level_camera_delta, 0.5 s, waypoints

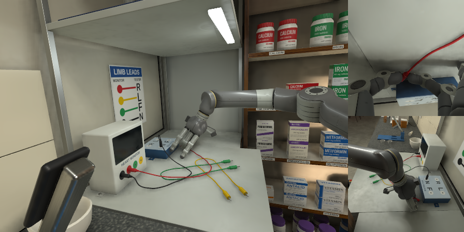R 34 344 914, -50 86 9, -37 -11 -92, 10, tips 0 -20 157, 30 116 163, 0 13 158, -30 110 168. Base. Camera 352, -1 19 98, 100 6 0

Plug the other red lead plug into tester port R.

R502501499501500500499t500501500i500499500m500500500r500499500 B500500500
